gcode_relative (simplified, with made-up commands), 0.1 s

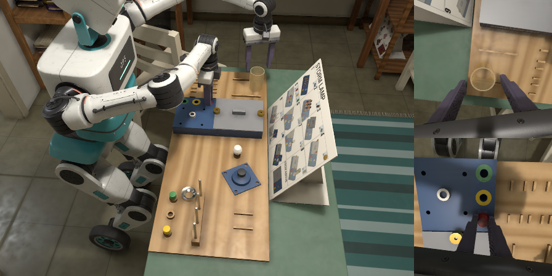R 402 127 67, 0 1 -100, 3 100 1, 21. L 571 297 122, 0 0 -100, -93 -36 0, 75. Base. Camera 604 -866 1049, -13 63 -77, 98 19 -2

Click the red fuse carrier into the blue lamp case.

T1 G91 G1 X0.0 Y0.0 Z0.0 A0.0 B0.0 C0.0 S35.0
